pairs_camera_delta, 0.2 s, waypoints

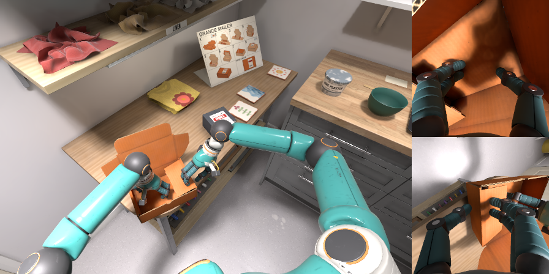R -48 156 805, -42 74 52, -77 1 -64, 31, tips 0 -24 146, 12 24 146, -12 24 146. L -194 209 824, 1 56 83, -100 -7 6, 56, tips 0 37 145, 12 -34 145, -12 -38 146. Base. Camera 1582, 2 -65 -76

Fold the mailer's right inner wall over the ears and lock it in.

R: position x=-5 y=+7 z=+7 rotation rx=+1.9 ry=+2.7 rz=-2.3 grip=-1 thumb thumb_x=+0 thumb_y=+0 thumb_z=+0 index index_x=+0 index_y=-1 index_z=+1 middle middle_x=+0 middle_y=-1 middle_z=+0 | L: position x=-2 y=+8 z=+9 rotation rx=-0.1 ry=-0.1 rz=-0.2 grip=+10 thumb thumb_x=+0 thumb_y=+6 thumb_z=+1 index index_x=+0 index_y=-9 index_z=+3 middle middle_x=+0 middle_y=+0 middle_z=+0 | base forward=+0 left=+0 turn_left=+0.0
